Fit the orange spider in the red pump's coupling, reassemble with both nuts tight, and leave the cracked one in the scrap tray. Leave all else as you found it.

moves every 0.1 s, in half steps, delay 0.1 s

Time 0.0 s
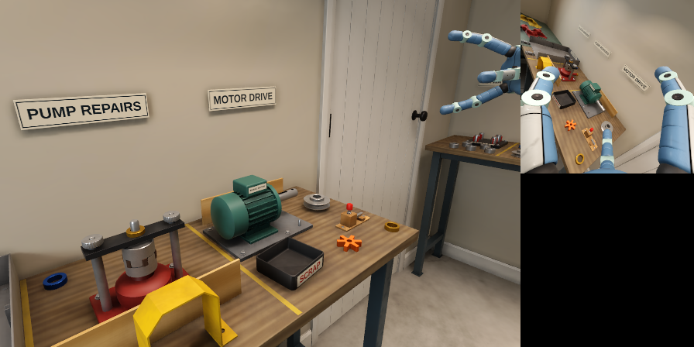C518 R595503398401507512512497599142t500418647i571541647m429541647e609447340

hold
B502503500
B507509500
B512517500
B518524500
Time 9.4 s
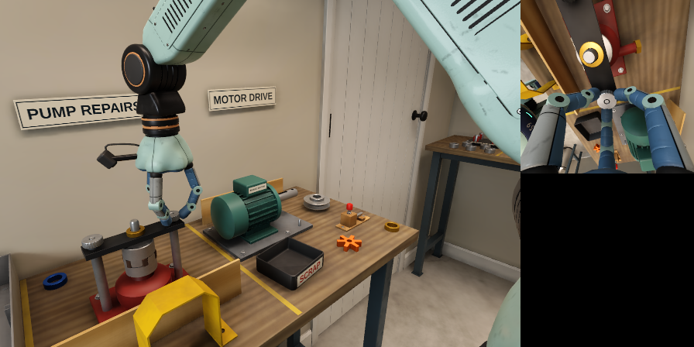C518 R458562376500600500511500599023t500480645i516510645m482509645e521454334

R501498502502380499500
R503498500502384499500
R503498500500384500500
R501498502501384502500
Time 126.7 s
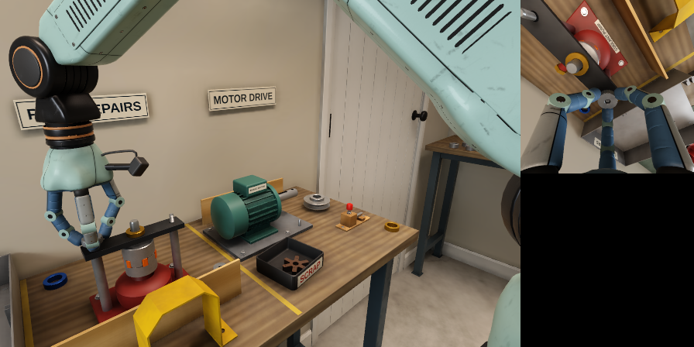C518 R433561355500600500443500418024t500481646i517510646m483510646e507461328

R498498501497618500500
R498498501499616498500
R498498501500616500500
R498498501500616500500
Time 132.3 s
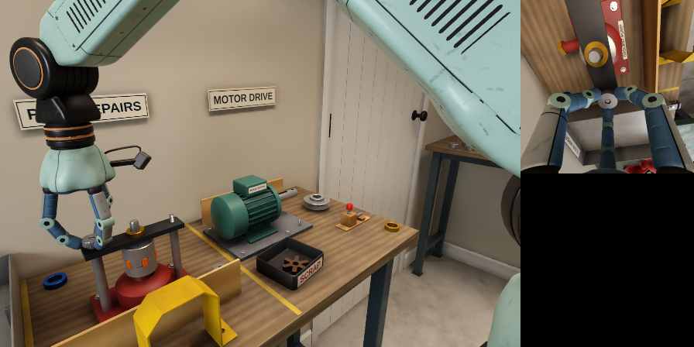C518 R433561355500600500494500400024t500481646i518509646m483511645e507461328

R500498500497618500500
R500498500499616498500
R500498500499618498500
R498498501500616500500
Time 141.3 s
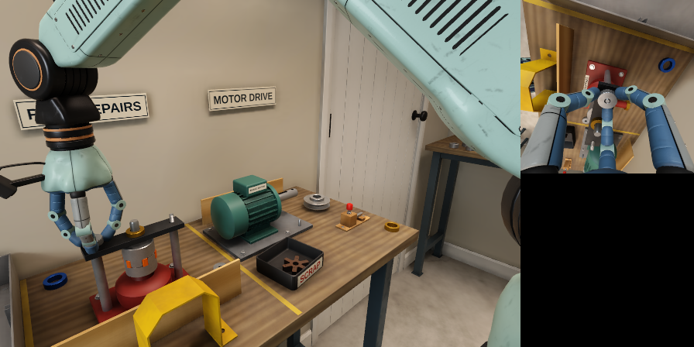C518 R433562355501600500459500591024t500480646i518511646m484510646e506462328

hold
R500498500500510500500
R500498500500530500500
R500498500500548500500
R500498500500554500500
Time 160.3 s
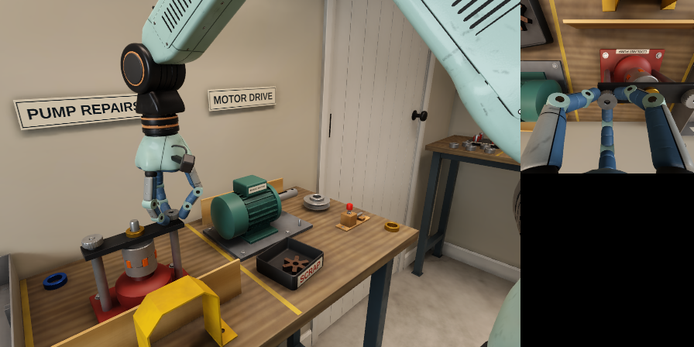C518 R458561376500600500400500495024t500480645i518509645m483510645e521454334

R500498500500616500500
R499498498500618500500
R499498498498616501500
R499498498498616501500
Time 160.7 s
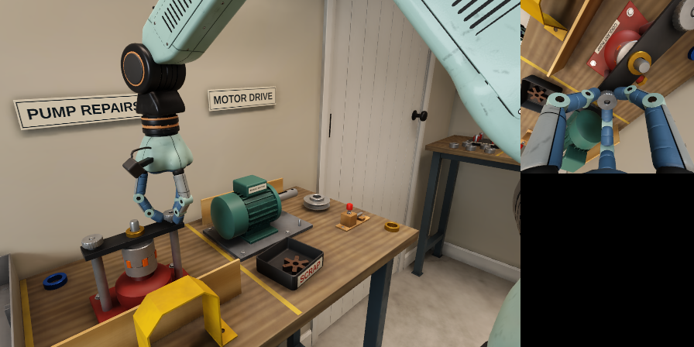C518 R459561376500600500433500574024t500480645i517509645m483510646e521454334

R497498500500616500500
R497498500499616498500
R498498501498616501500
R500498500500616500500
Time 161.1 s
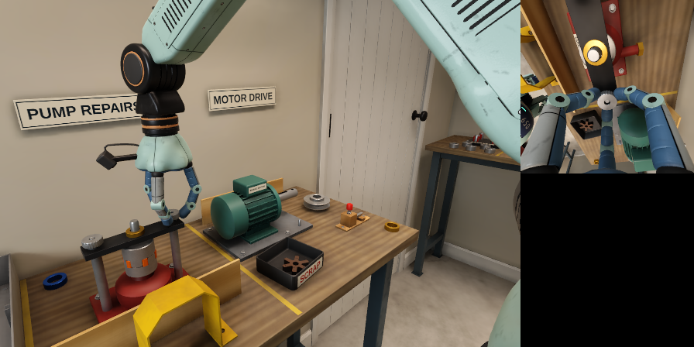C518 R459561376501600500515500599024t500480645i517510645m483510646e520454334

R499498498500618500500
R497500500500616500500
R498498501500614500500
R498498501500616500500t500511495i485492492m516491491
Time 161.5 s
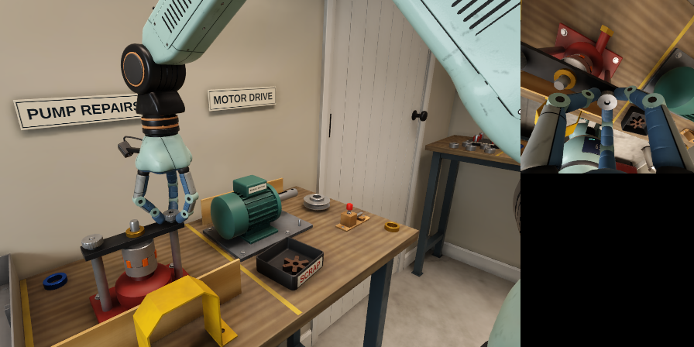C518 R459561376500600500580500560023t500480645i517510645m483510646e520454334

R498498501500618500500t500504499i495497498m506497498
R500498500500608500500t500499500i501500500m499500500
R500500500500568500500t500497500i502501500m498501500
R500500500500524500500
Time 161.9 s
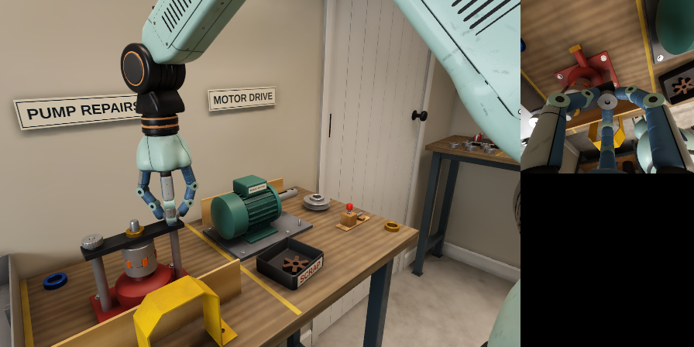C518 R458561376500600500596500473027t500479646i519510646m482511646e521454334

hold
Rm499500500
R500500500500490500500
R500500500500450500500
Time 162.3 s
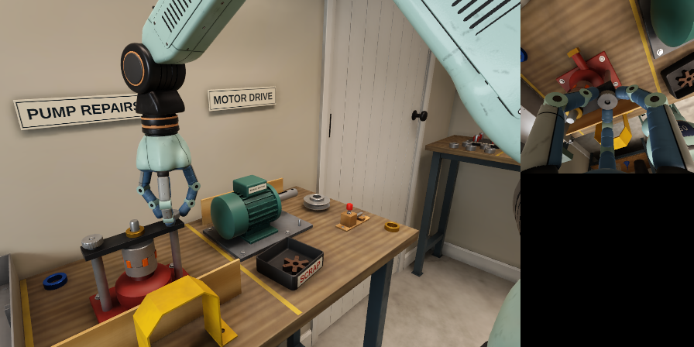C518 R458561376500600500595500469030t500477646i520511646m480512646e521454334

R500500500500408500500
R500500500500390500500m499500500
R500500500501386502500t500499500i501501500
R500500500501382502500m499501500
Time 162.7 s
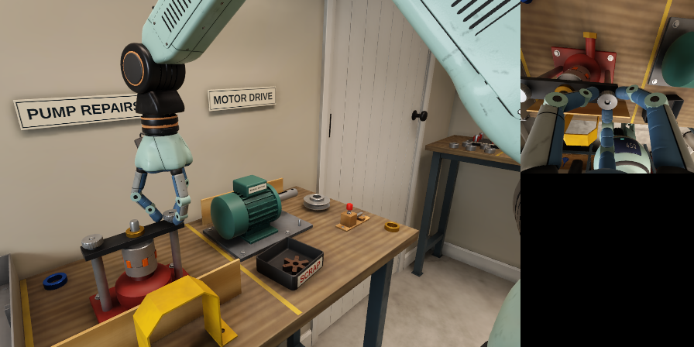C518 R458561376500600500593500537030t500477646i520511646m479512646e520454334

R500498500500384500500t500498501i502501501m499501500
R500500500500382500500t500498501m499501500
R500500500500382500500
R500500500501384502500i501501500
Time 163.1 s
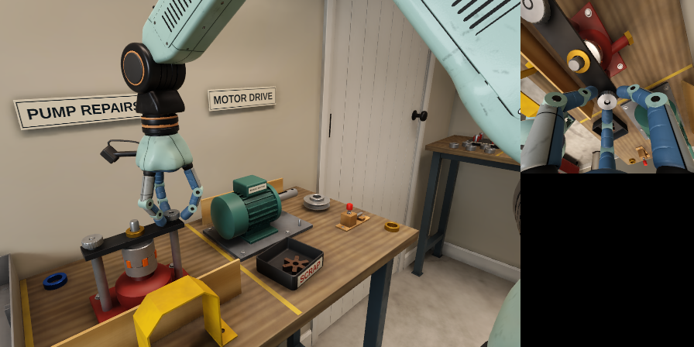C518 R458561375500600500531500595034t500475646i522512646m478512646e521454334

R500500500501382502500t500499500
R500500500502384499500
R500500500502382499500
R500500500500382500500
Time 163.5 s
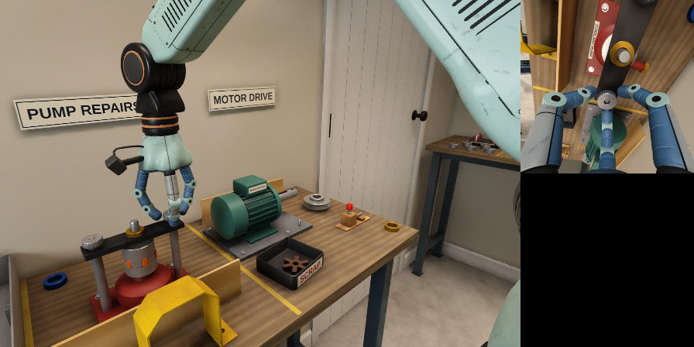C518 R458561375500600500445500584035t500474646i522513646m478513646e521454334

R500498500500386500500
R500498500501386502500
R500500500501382502500
R500500500500382500500
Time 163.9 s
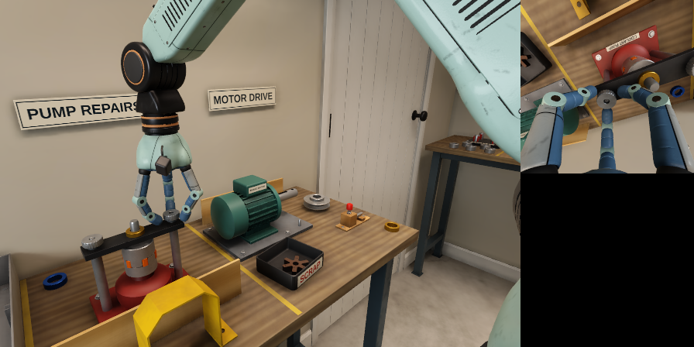C518 R458561375500600500403500522036t500474646i522513646m478513646e521454334

R500500500502382499500
R500500500503384500500
R500500500500384500500
R500500500500382500500
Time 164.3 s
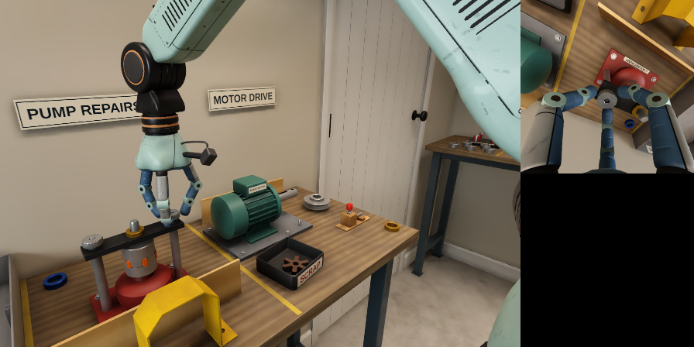C518 R458561375500600500429500430036t500474646i522513646m478513646e521454334

R500500500501384502500
R500498500501384502500
R500498500502386499500t500505500i496498500m504498500
R500500500502384499500
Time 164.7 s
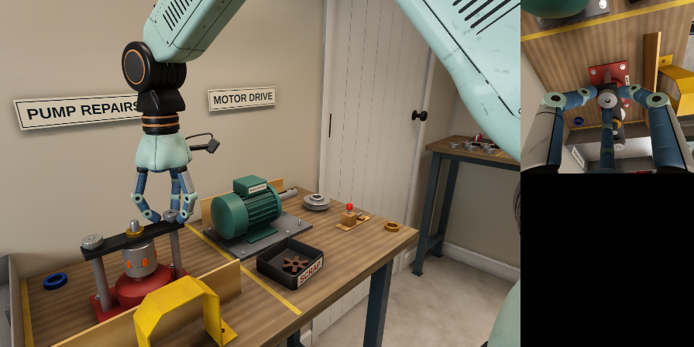C518 R458561376500600500499500400036t500474646i522513646m478513646e521454334

R500500500501390502500t500505500i496498500
R500500500501432502500t500501500i499499500m501499500
R500500500500486500500t500507497i491494496m509495496
R500500500500546500500t500514494i483489491m517490491
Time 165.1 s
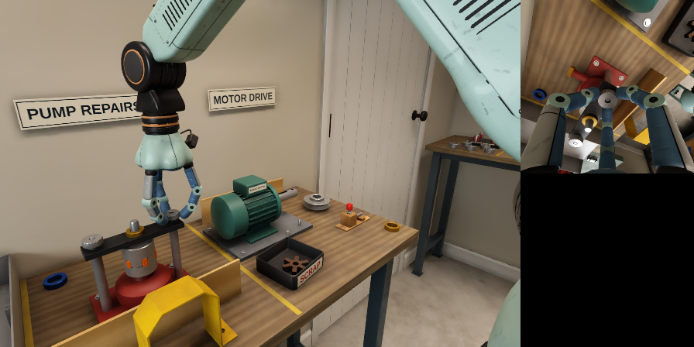C518 R458561376500600500565500424028t500478647i519512647m481511647e521454334

R500500500500594500500t500518491i478487487m522488487
R500500500499612498500
R500500500497616500500i478490487m519487488
R500498500500614500500t500516492
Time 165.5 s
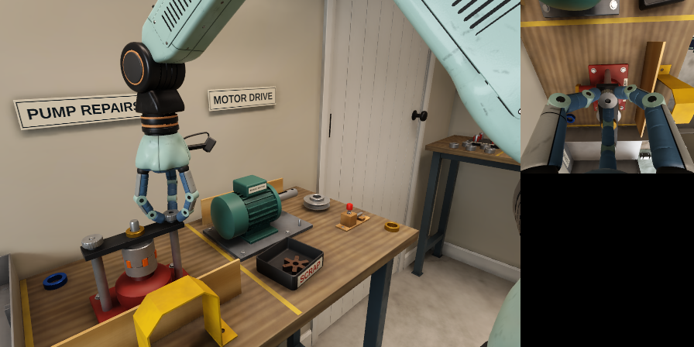C518 R458561376500600500503500400024t500481646i519509646m484511645e521454334

R500498500500616500500m518486488
R500500500500618500500
R500500500497618500500i477491488
R499498498497618500500
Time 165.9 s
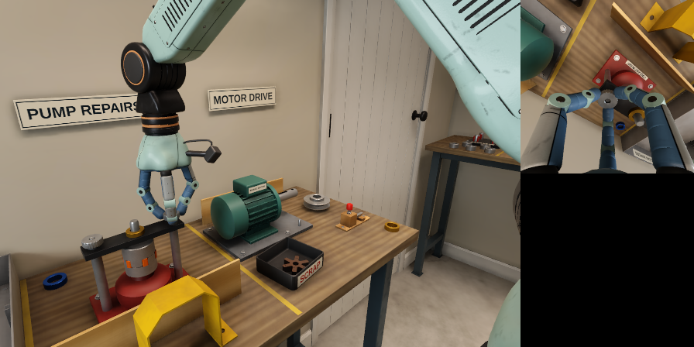C518 R458561376500600501433500426023t500481646i518509646m484511645e521454334

R499498498500616500500
R499500498500616500500
R499500498498616501500
R500500500498616501500
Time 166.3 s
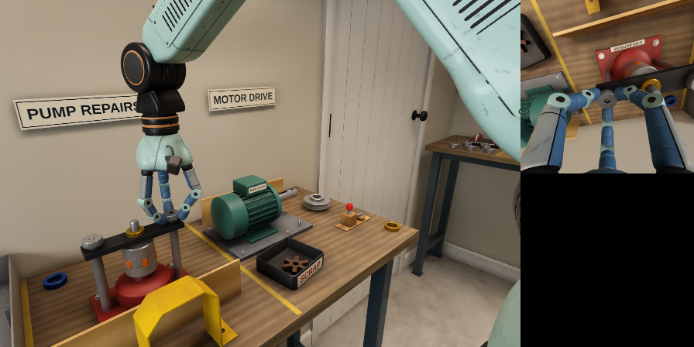C518 R459561376500600500401500516023t500480646i517510645m483510645e521454334

R498500501499618498500
R497500500499616498500
R499498498500618500500
R500498500498618501500i480491488m519486488
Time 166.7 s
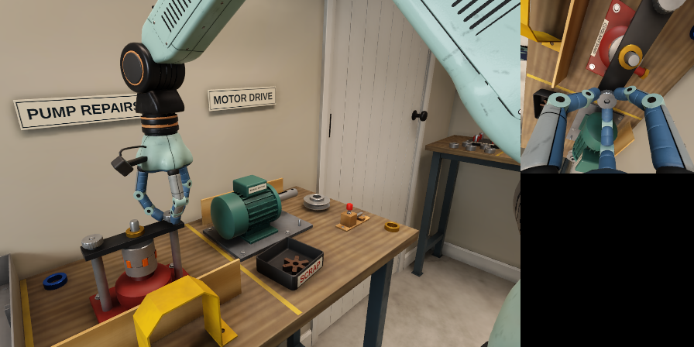C518 R458561376501600500451500587023t500480646i517510645m483510645e520454334

R500500500498616501500
R500500500500616500500
R500498500500616500500
R500498500500616500500
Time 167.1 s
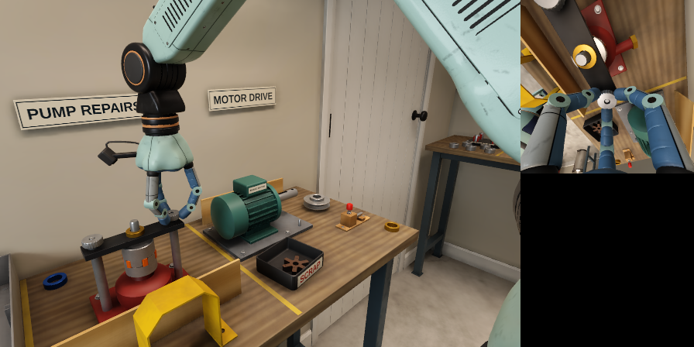C518 R458561376500600500526500597023t500480646i517510645m483509645e521454334

R500500500500616500500
R499500498500616500500
R499498498498616501500t500512494i485492492m515490491
R498500501498618501500t500504499i494497498m505497498
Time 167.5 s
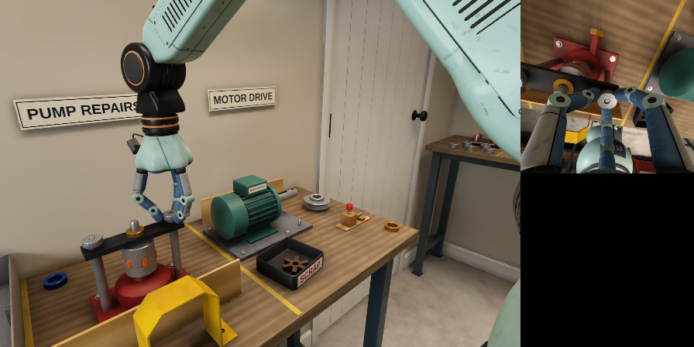C518 R458561376500600500595500531023t500481646i517511645m483509645e521454334

R498500501499600498500t500499500i501500500m499500500
R500498500500518500500t500497500i502501500m498501500
R500500500500430500500t500497500i502502500m498501500
R500500500500392500500
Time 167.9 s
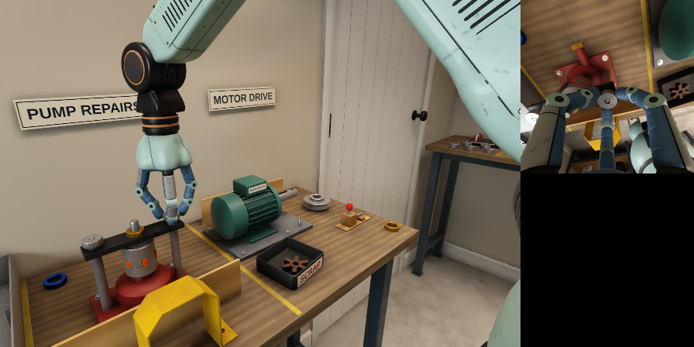C518 R458561376500600500600500494029t500478646i519512646m480510646e521454334

R500500500500384500500
R500500500501386502500t500499500i501500500m499501500
R500500500501384502500i501500500
R500500500503382500500t500499500
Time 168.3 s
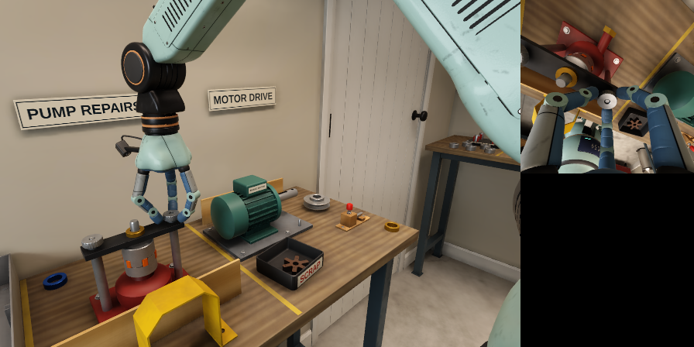C518 R458561376500600500569500573031t500477646i520512646m479512646e521454334

R500500500502384499500t500498500i502500500m499501500
R500500500500384500500
R500500500500384500500
R500500500500384500500
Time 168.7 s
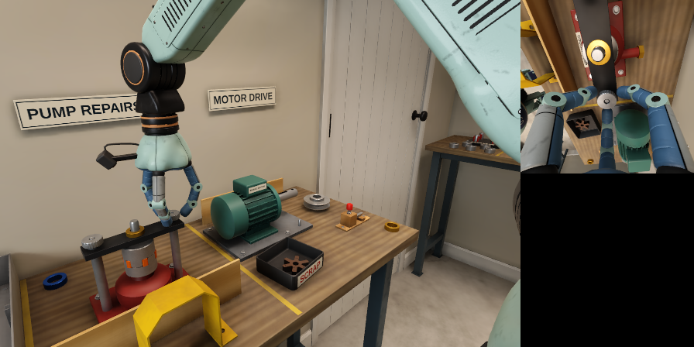C518 R458561376500600500486500599034t500475646i522512646m478512646e521454334

R500500500500384500500
R500500500501382502500
R500500500501386502500
R500500500502386499500
